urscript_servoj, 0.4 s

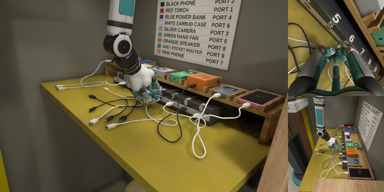R joints 27 72 114 157 44 -89, 522 -163 40, 62 -2 -78, -10 -99 -5, 7, tips 0 -12 146, 8 -3 144, 6 9 146, -6 10 146, -10 -4 145. Torso joints 964. Base. Camera 27 -681 300, 62 71 -34, 77 -64 5
servoj([0.4773, 1.2532, 1.9946, 2.7465, 0.7676, -1.5526])
rq_move(244)
set_thumb([0.000, -0.012, 0.146])
set_index([0.008, -0.003, 0.144])
set_middle([0.006, 0.009, 0.146])
set_ring([-0.006, 0.010, 0.146])
set_little([-0.010, -0.004, 0.145])
set_torso([0.964])
set_base([0.000, 0.000, 0.0000])

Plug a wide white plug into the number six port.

servoj([0.4768, 1.2571, 1.9895, 2.7388, 0.7681, -1.5391])
rq_move(255)
set_thumb([0.000, -0.006, 0.142])
set_index([0.003, -0.001, 0.141])
set_middle([0.002, 0.003, 0.142])
set_ring([-0.002, 0.003, 0.141])
set_little([-0.002, -0.001, 0.141])
